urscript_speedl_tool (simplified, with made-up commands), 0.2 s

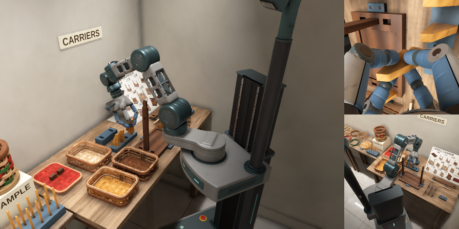R -205 721 1187, 38 91 -19, -25 30 92, 17, tips 0 -18 156, 18 0 157, 0 18 157, -18 0 157. Base. Camera 1646, 1 49 87, 100 -2 0

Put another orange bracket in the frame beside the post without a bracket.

speedl(in_tool([-0.044, -0.162, 0.087, 0.02, -0.03, 0.00]), a=5)
rq_move(252)
set_thumb([0.000, 0.000, 0.000])
set_index([0.000, 0.000, 0.000])
set_middle([0.000, 0.000, 0.000])
set_ring([0.000, 0.000, 0.000])
set_base([0.000, 0.000, 0.00])
